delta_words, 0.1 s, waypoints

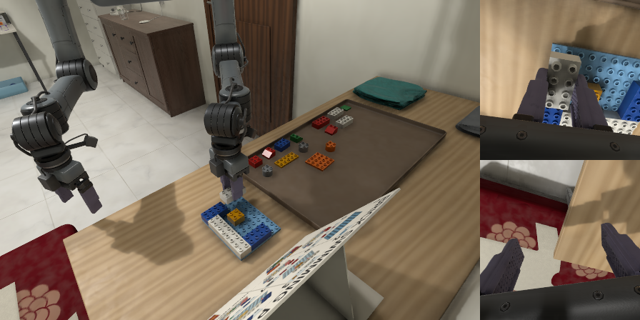R -442 482 494, 0 100 0, 91 1 -41, 94. L -57 503 526, 0 100 0, 63 0 -77, 30. Base. Camera 560, -5 61 79, 100 7 0

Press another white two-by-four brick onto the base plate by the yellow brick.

R up 1 tipaway 0 L right 1 ccw 1 close 8 B500500500
